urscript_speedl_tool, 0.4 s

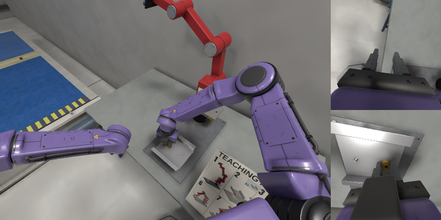R 10 677 373, 0 100 0, -93 0 37, 25. L -212 582 328, -28 86 43, 65 -16 74, 42. Base. Head -18 48. Camera 747, 0 74 67, 100 0 0

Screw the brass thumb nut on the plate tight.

speedl(in_tool([-0.001, 0.002, 0.000, 0.00, 0.00, 2.07]), a=5) # right
rq_move(255) # right
speedl(in_tool([0.000, 0.000, 0.000, 0.00, 0.00, 0.00]), a=5) # left
rq_move(142) # left
set_base([0.000, 0.000, 0.000])
set_head([0.00, 0.00])
